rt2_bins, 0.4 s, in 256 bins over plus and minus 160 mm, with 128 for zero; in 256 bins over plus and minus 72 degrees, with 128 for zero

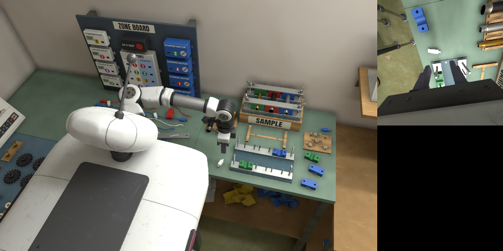R 574 -174 969, 0 0 -100, 100 7 0, 46. Base. Camera -185 -329 2034, 60 24 -76, 29 -95 -8

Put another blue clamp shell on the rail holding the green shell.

0 104 194 109 128 127 131 147 128 128 128
